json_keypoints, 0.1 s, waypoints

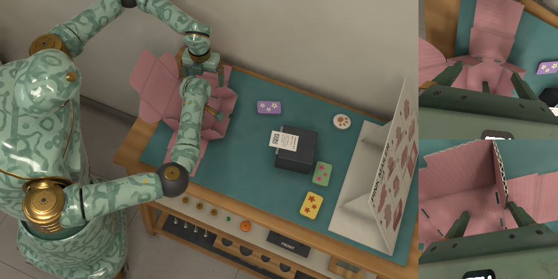R 524 78 27, 0 0 -100, -42 -91 0, 88. L 568 213 100, 9 -4 -100, 90 -43 10, 109. Base. Camera 436 -709 1358, 8 48 -87, 99 -14 1
{"right": {"points": [523.2, 78.2, 146.8, 546.3, 127.2, 26.8, 501.2, 29.0, 26.7]}, "left": {"points": [556.9, 217.9, 219.5, 625.5, 185.8, 106.4, 509.9, 240.4, 93.7]}, "base": [0.0, 0.0, 0.000]}

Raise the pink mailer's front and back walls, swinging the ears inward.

{"right": {"points": [524.9, 78.9, 136.2, 547.2, 127.7, 16.0, 501.9, 29.4, 16.4]}, "left": {"points": [566.7, 214.9, 209.5, 636.5, 182.1, 97.4, 521.3, 236.6, 83.2]}, "base": [0.1, 0.1, 0.000]}
